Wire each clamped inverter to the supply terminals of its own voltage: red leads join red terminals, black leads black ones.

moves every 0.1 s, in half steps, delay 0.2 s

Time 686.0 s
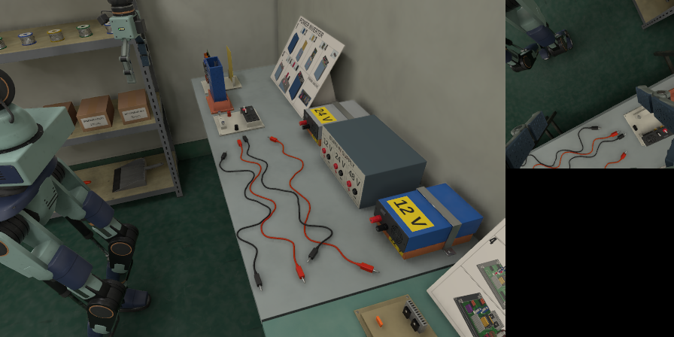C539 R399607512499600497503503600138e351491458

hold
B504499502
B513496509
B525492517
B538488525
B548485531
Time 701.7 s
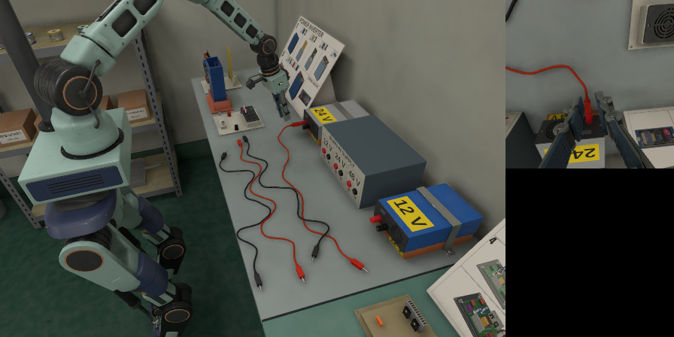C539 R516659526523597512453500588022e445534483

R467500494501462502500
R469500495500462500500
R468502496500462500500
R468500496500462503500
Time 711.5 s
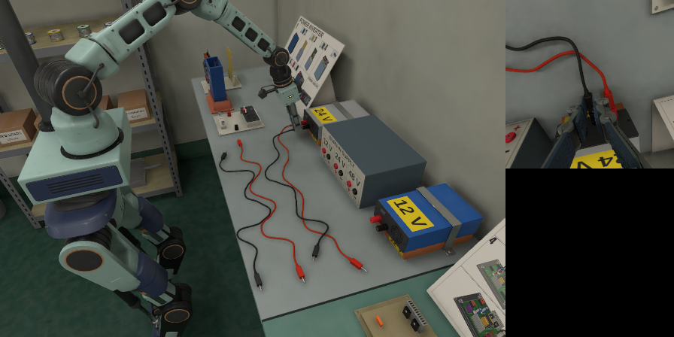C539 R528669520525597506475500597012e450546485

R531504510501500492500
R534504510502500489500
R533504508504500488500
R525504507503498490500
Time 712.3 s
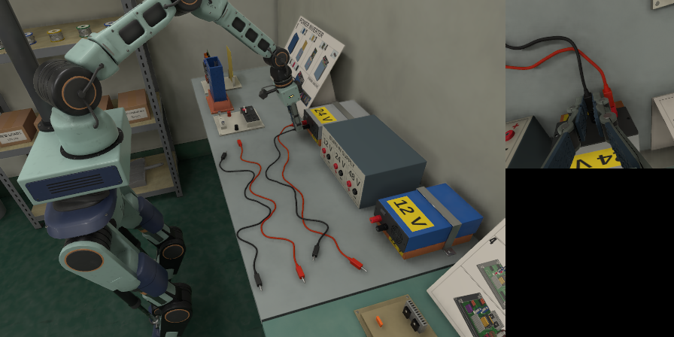C539 R529669520527596506475501597012e450546486

hold
hold
R497500500500500500510
hold
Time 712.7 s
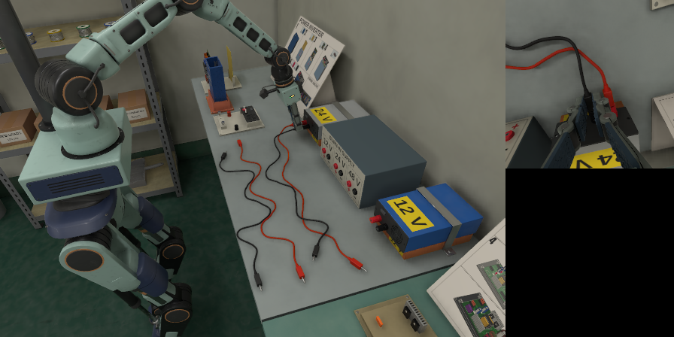C539 R529669520526596507475500597012e450546485

R500500500
hold
R500494500
R494486499
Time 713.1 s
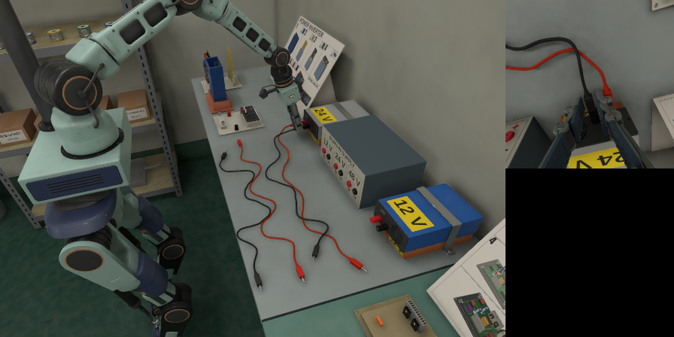C539 R529669520525596507475500597022e450546485

R489474498500498500500e484476502
R480464497500496500500
R464464494498490501500
R454468494498482501500
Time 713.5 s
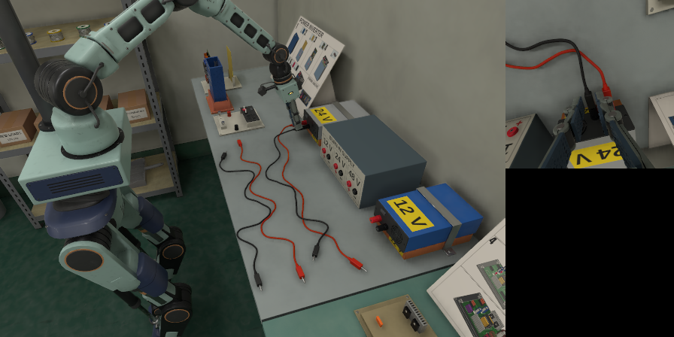C539 R527665520525596507474500596022e448543485

R450482496500472500500
R456494497501464502500
R459500495500462503500
R462500495498462501500
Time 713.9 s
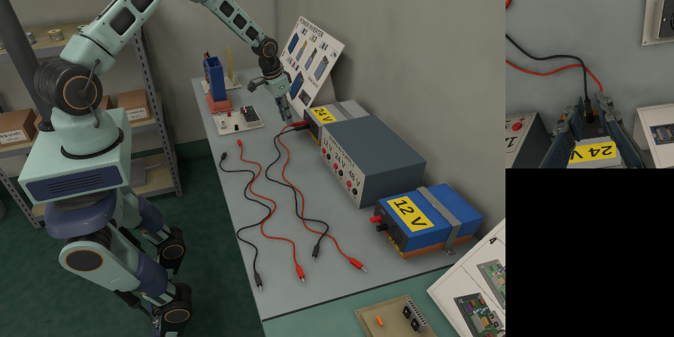C539 R517659519524596511458500591022e444532482

R460500496500462500500
R463500497501462502500
R462500495501460502500
R463500497500460500500
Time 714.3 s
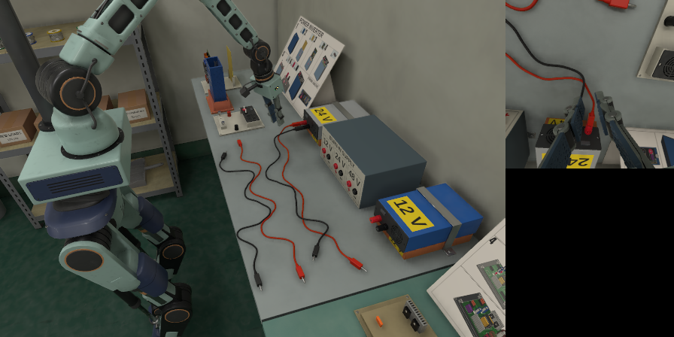C539 R509659518520596517434500575022e446526475

R460502496498462501500
R460500496500462503500
R460500496501462502500
R463500497500462500500
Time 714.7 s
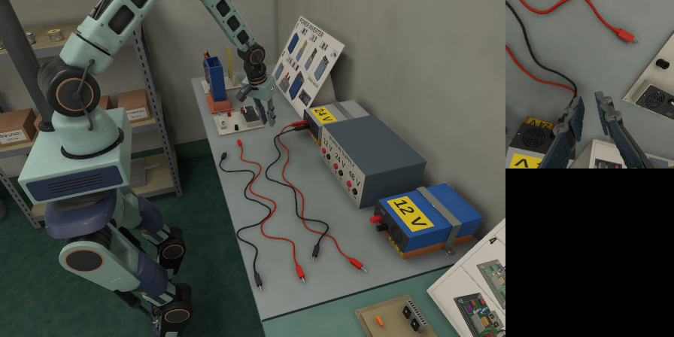C539 R500659517514597522414501552022e450522467

R462502498500462500500
R462502498501462502500
R460502496500460503500
R462504495498462501500
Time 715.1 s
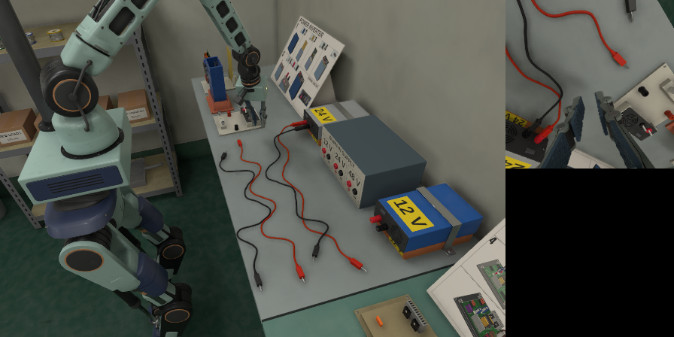C539 R492659516507597525403501525022e452521461

R462508498500462500500
R463510499501462502500
R463510497501464502500
R465512495500468500500
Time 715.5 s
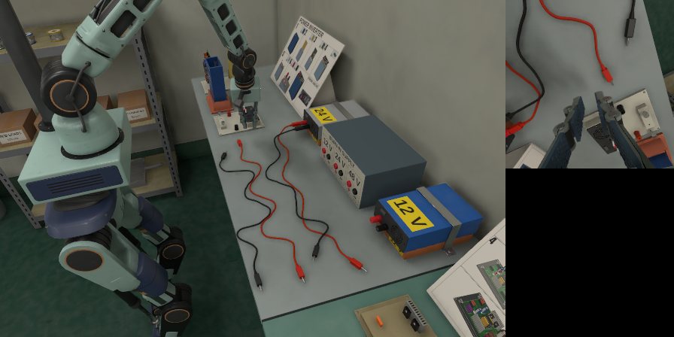C539 R483660515499597526400501496022e455521456

R463514497500476500500
R467512499498486501500
R479508498
R493502500500498500500
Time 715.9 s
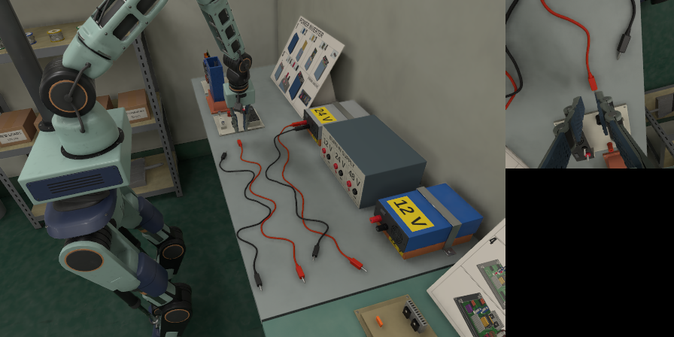C539 R475663515494597525403500475022e458522453

hold
hold
R502522499500500500508
R502544499
